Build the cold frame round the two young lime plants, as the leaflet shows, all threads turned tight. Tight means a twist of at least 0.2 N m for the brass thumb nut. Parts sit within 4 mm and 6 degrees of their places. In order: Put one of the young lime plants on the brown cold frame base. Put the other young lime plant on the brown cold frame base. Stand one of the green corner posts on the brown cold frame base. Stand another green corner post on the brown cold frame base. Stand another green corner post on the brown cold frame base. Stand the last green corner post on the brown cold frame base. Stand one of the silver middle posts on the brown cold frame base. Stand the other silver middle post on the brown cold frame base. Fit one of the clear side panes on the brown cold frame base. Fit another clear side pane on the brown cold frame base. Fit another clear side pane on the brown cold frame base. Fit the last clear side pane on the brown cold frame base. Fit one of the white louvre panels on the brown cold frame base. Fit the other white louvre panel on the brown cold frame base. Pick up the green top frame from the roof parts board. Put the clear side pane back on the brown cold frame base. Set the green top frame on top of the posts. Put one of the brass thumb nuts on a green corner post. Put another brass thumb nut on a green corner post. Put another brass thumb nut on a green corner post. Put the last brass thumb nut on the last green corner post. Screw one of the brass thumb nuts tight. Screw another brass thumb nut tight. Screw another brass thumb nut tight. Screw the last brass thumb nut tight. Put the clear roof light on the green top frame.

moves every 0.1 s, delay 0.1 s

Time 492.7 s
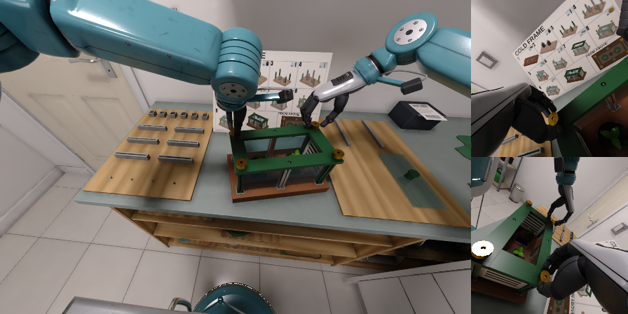C549 R558569343500600500400500509025t515527624i524568625m506566625e607530277 L498569336500600500528500404024t515473624i524434626m507434626e432503300 E506549

R499503500500472499500i500496500m500496500 L501504500500472501500t500496500i500506500m500506500
R500503500500488499500t500498500i500496500m500501500 L500503499500488501500t500498499i499501499m500501499
R500502500500503499500i500496500m500501500 L500502499500503500500t501492498i499502499m500503498
R501501500500523499500i500496500e525497484 L500502499499523500500t502486496i499504498m499505497e480497500
R500500500500541499500i500496500 L500501499499541500500t502486496i499506498m499506497
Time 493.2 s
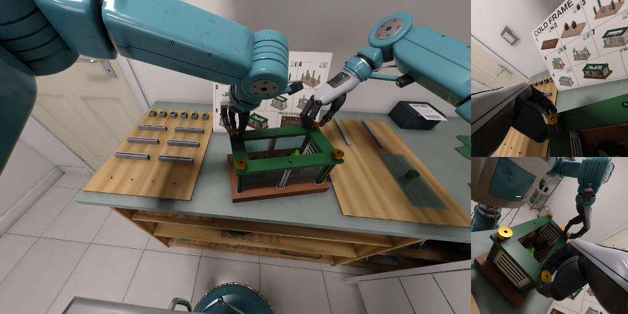C549 R558570343500600500402500482022t515526624i524562625m507564625e597532285 L498570336500600500552500415019t515471624i524437625m507437625e443504300 E506549

R500499499500550500500i500498500 L500501499500550500500t501486496i499507498m500506498e454501498
R500499499500553500500t500505499m500498499 L500501499500552499500i499508498m500506498
R500499500501551501500t501510498i499497499m500495499e526485471 L500500499500551499500t500488497
R500499500501548501500t501514497i499495498m500493498 L499500499500548499500
R500499499501545501500 L499500500500546499500
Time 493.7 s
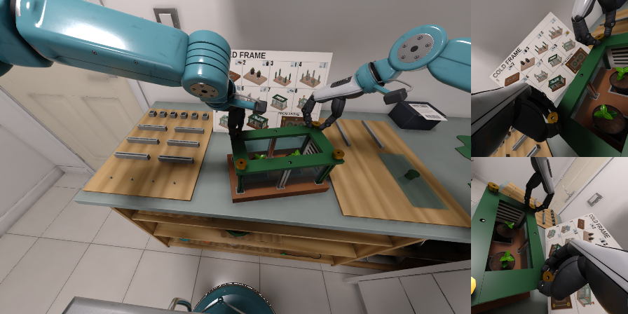C549 R558570343501600500424501565017t515529623i524559625m507564625e614527270 L498570336500600500467500406018t516470624i524436625m506438625e421506299 E506549

R500499499501544501500t501512497i499494498m499492497 L500500500500544500500e475517498
R500499500500544501500 L500500500500544500500
R500500500500544501500 L500500499500544500500e489528505
R500500500500545500500e483485513 L500501500500543499500e496545511
R500500500500546500500 L499501500500545500500
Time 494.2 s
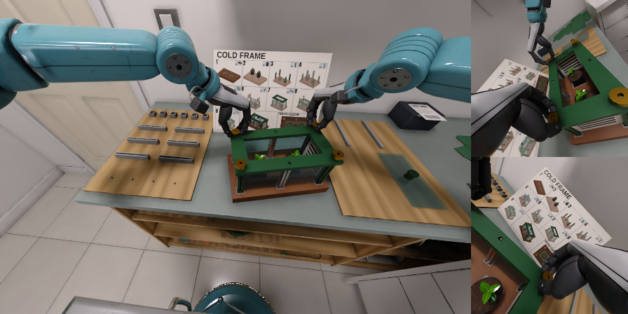C549 R558570343500600500493500600016t516530624i524559625m506564625e614519268 L498570336500600501409500458017t516469624i524436626m506438625e409517300 E506549

R500500499500548500500 L499500500500548500500
R500500499500551500500e465488525 L500500500500551500500
R500500500500552500500 L500501500500553500500
R499500500500552500500e458494525 L500501499500553500500
R499500499500552500500t500511497 L500501499500553501500t499489497
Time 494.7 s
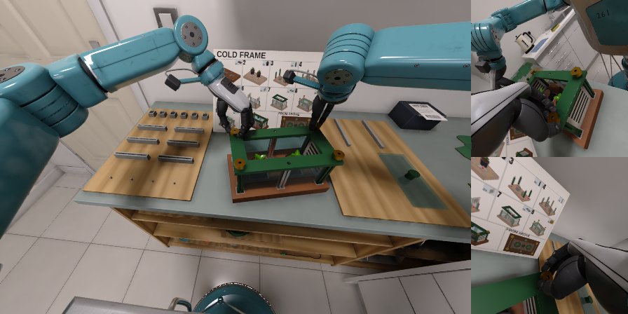C549 R558570343500600500574500567016t516530624i524559625m506563625e598513279 L498570336501600500410501544017t516469624i524436626m506438625e421532306 E506549

R499500498499542500500t500505499i500498499m500496499e464499517 L500501499501542501500t499494499i499504499m500502499e550494504
R498500498499526500500t501500500i500501500m500499500e474494509 L500501499501526500500t499500500i500499500m500499500
R498500498500512500500t501499500m500500499 L499501499501512501500t499501500m500498500
R498500498500504500500t501498500i500501500m500500499 L499501499501505501500i500498500m500497500
R499501499t500497500i499501500m500500499 Lt499501499i500497500m500497500
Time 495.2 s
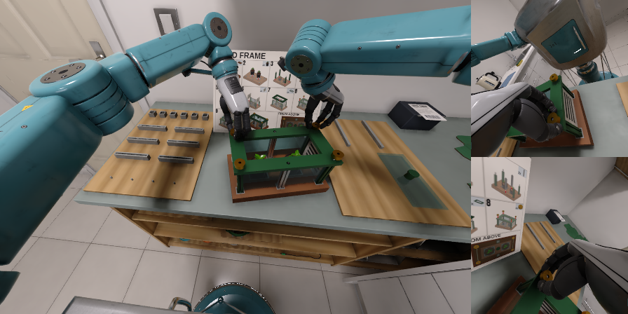C549 R558570343500600501598499521020t515529624i524561625m507567626e583511286 L498570336501600500445501584021t517472624i524436625m506437625e441532308 E506549

Rt500496500i499502500m499502500 Lt499502499i500495500m500497500
Rt500496500i500508499m499504499 Lt499505500i500493500m500495500
Ri500509499 Li500493500
Ri500508500m500502500 Li500497500
Rt500499501i500503501 Lt499501500i500501500
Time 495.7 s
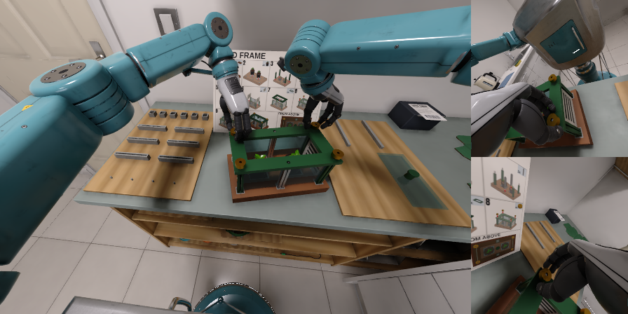C549 R557570343500600500598500520031t515525624i524570625m506571625e583511287 L498571336500600500446500584032t516476624i524428625m506431625e441532308 E506549

R500500500i500499501m501499501
Rm501499500
Rt500499500 Lm500499500
R500495500500495500500 L500496500500495500500i500499500
R501489501500487500500m500501500 L500489500500487500500
R501488501500473500500 L500487500500473500500
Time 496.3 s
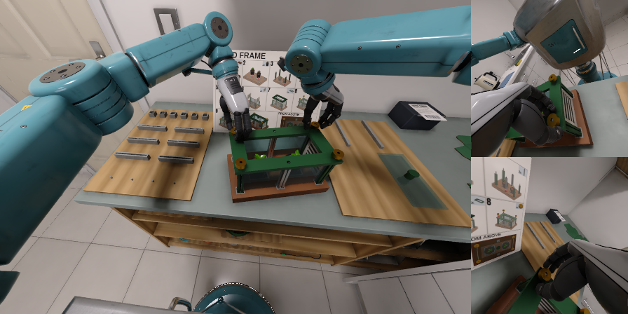C549 R557570343500600500597500523032t515523625i524571626m507570625e583511286 L498570336500600500444500583032t515477624i524430625m506430625e440532308 E506549

R501493500500458500500e533492481 L500493500500458500500e452496496
R501499500500449500500e541497476 L500498500499448500500e444494491
R501500499500446500500 L500500499499445499500
R500500499500448500500 L500500499500447499500
R501500500500450501500e536514476 L500499499500450499500e469476485
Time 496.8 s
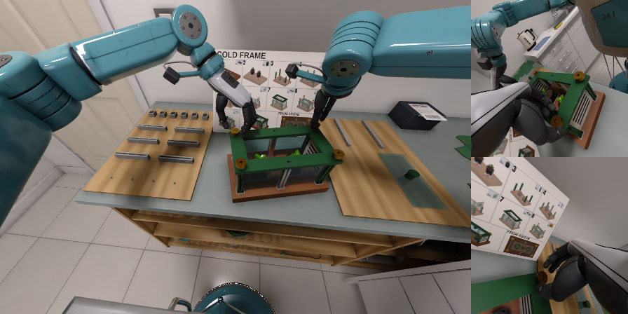C549 R558567343500600500556500583033t515523624i524571626m507571625e600509276 L498567336499600500403499522033t515477624i524429625m506429625e418528305 E506549

R501500500500452501500 L501499499500453499500e482465485
R501500500500454501500 L501500499500454499500
R501500501500455501500 L501500499500454499500
R501500501500455501500 L500500500499454499500
R501500501500455500500 L500500500499454500500e521472496
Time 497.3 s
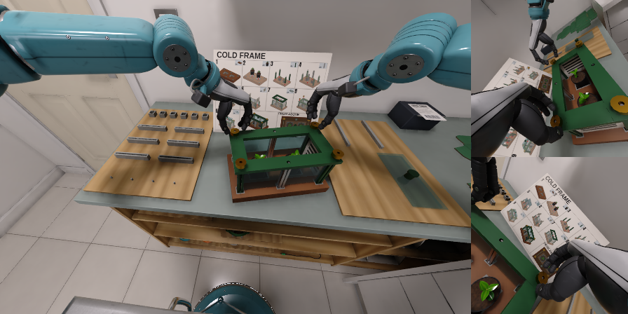C549 R558567343500600500473500596033t515523624i524571626m507571625e614517266 L498567336499600500420500440033t515477624i524429625m506429625e410513299 E506549

R501500501500453500500e498530512 L501500500500453500500
R500500501500450500500 L501500500500451500500
R501502501500448500500 L501500501500448500500
R500501501501446500500 L500501501500446500500e551487501
R499501501500445500500 L501500500500445500500
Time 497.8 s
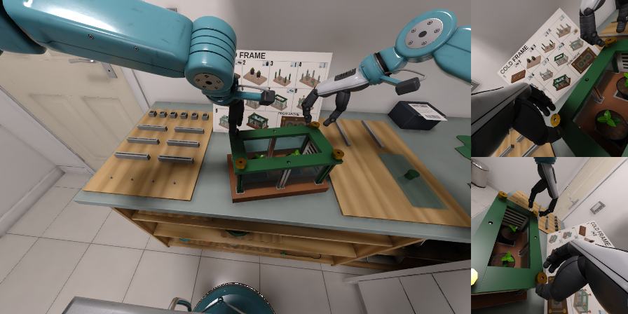C549 R558566343500600499413500550033t515523624i524571626m507571625e611529273 L498567336500600500485500401033t515477624i524429625m506429625e426501298 E506549

R499500500500445499500 L501500500499445501500
R499500500500455499500e449494529 L500501500499455501500
R499500499500476499500 L500501499500476501500
L501500498500493500500
hold
